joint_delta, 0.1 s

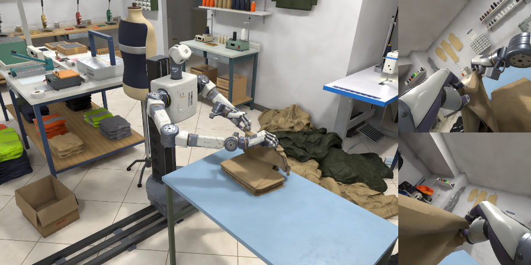R joints 77 33 -81 66 59 12 21, 809 -93 925, 70 52 -48, 39 29 88, 4, tips 14 37 124, 19 56 126, 5 56 127, -13 50 123, -28 50 109. L joints 56 8 -59 110 -16 -85 57, 614 -49 925, 71 -5 -70, -70 5 -71, 3, tips 17 -39 123, 16 -59 126, 3 -56 126, -13 -49 122, -28 -51 109. Torso joints 508. Base. Camera 1409 -1430 1725, -56 69 -46, 77 63 0

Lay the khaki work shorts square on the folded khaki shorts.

R494516487504494520511496t505535483i501479491m500487494r501498499 L490482484485477500512497t503470484i504523491m501511494r500500500l500499500 B500500500
